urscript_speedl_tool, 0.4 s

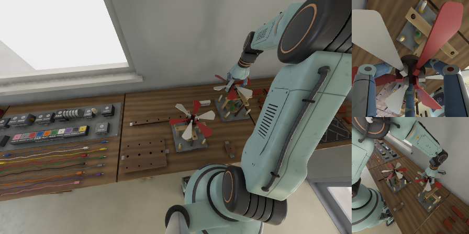R 333 513 518, 0 100 1, 26 1 -97, 58, tips 0 -37 146, 32 19 146, -33 18 146. Base. Camera 755, 0 86 51, 100 0 0

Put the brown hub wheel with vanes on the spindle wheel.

speedl(in_tool([0.113, 0.072, -0.028, 0.00, 0.00, 0.40]), a=5)
rq_move(176)
set_thumb([0.000, 0.000, 0.000])
set_index([0.003, -0.003, -0.001])
set_middle([0.001, 0.004, 0.000])
set_base([0.000, 0.000, 0.000])
